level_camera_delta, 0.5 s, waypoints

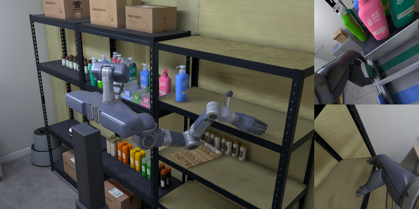R 474 651 1405, 62 48 62, 71 0 -71, 96, tips 15 -12 123, 21 106 124, 4 106 126, -12 106 122, -28 105 102. L -288 755 2277, 2 100 1, 69 -1 -72, 33, tips 15 -14 125, 15 -80 125, 6 -44 63, -10 -43 56, -22 -41 51. Base. Camera 1139, 0 37 93, 100 0 0

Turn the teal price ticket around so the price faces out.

R500500501500500500500t500500500i500501500m500500500r500501500l500501499 L500502500499500501485t500488499i501512499m500500500r500500500l500500500 B500500500
